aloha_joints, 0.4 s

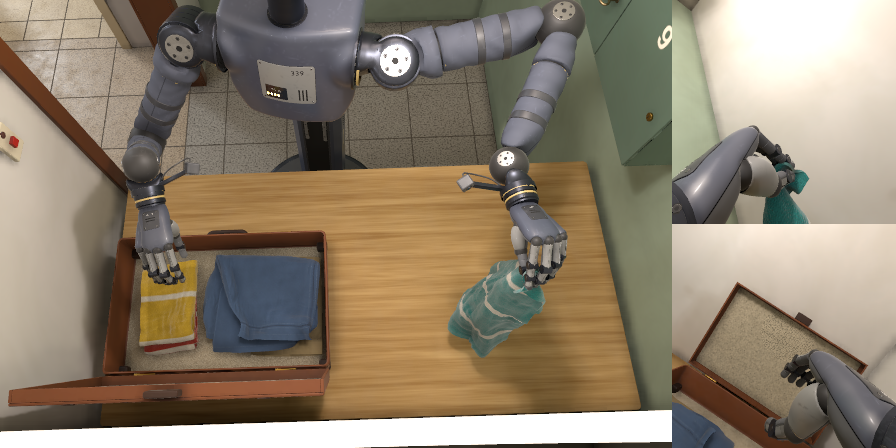R joints 23 28 -10 131 34 -75 19, 534 -155 354, 43 28 -86, 83 25 50, 60, tips 15 9 124, 21 84 125, 4 84 125, -13 84 122, -27 86 109. L joints 58 113 -66 127 -17 -39 128, 490 522 492, 84 16 -52, -45 -34 -83, 0, tips 16 -40 125, 22 -54 127, 7 -51 125, -12 -47 122, -27 -49 109. Torso joints 798. Base. Camera 776 240 1402, -34 -8 -94, -17 99 -2
[1.014, 1.977, -1.152, 2.224, -0.300, -0.680, 2.232, 0.00, 0.016, -0.040, 0.125, 0.022, -0.054, 0.127, 0.007, -0.051, 0.125, -0.012, -0.047, 0.122, -0.027, -0.049, 0.109, 0.405, 0.482, -0.172, 2.287, 0.589, -1.307, 0.330, 0.63, 0.015, 0.009, 0.124, 0.021, 0.084, 0.125, 0.004, 0.084, 0.125, -0.013, 0.084, 0.122, -0.027, 0.086, 0.109, 0.798, 0.000, 0.000, 0.000]

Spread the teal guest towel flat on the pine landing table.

[1.008, 1.968, -1.145, 2.224, -0.292, -0.689, 2.222, 0.00, 0.022, -0.085, 0.096, 0.018, -0.024, 0.111, 0.005, -0.039, 0.118, -0.012, -0.047, 0.122, -0.028, -0.050, 0.109, 0.410, 0.479, -0.179, 2.281, 0.592, -1.303, 0.326, 0.63, 0.015, 0.009, 0.124, 0.021, 0.084, 0.125, 0.004, 0.084, 0.125, -0.013, 0.085, 0.122, -0.027, 0.086, 0.109, 0.798, 0.000, 0.000, 0.009]
